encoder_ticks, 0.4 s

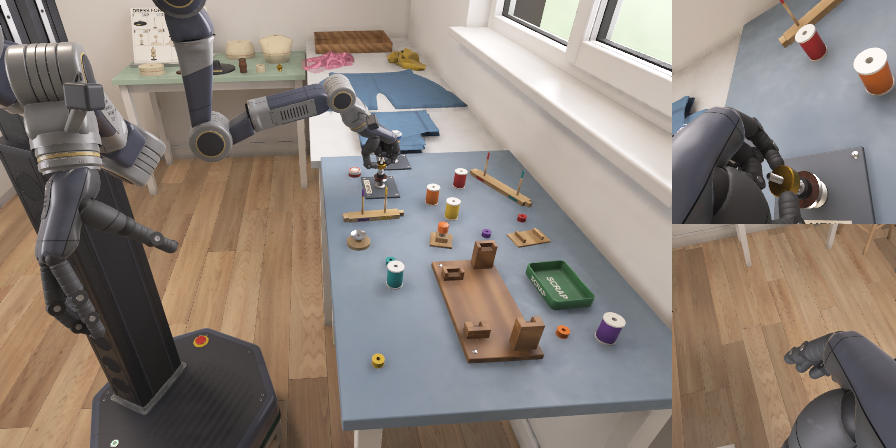R joints -77 39 87 140 -54 -97 64, 347 -274 255, 52 20 -83, -15 -94 -31, 96, tips 15 -12 123, 21 106 124, 4 106 125, -13 107 122, -28 104 102. L joints 33 5 1 95 -11 -65 18, 411 456 59, 0 -1 -100, -63 -78 1, 10, tips 18 -29 106, 17 -64 108, 6 -43 65, -9 -41 57, -21 -40 52. Torso joints 653. Base. Camera 704 -524 591, -32 76 -57, 92 39 -1
1176,2489,3034,3646,1431,944,2773,96,15,-12,123,21,106,124,4,106,125,-13,107,122,-28,104,102,2425,2107,2061,3135,1924,1303,2253,10,18,-29,106,17,-64,108,6,-43,65,-9,-41,57,-21,-40,52,653,0,0,2048

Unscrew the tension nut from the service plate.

1176,2489,3035,3646,1432,945,2773,96,15,-12,123,21,106,124,4,106,125,-13,107,122,-28,104,102,2303,2225,2035,3004,1649,1031,2878,0,19,-39,101,20,-52,102,6,-44,63,-10,-43,56,-22,-42,51,653,0,0,2048
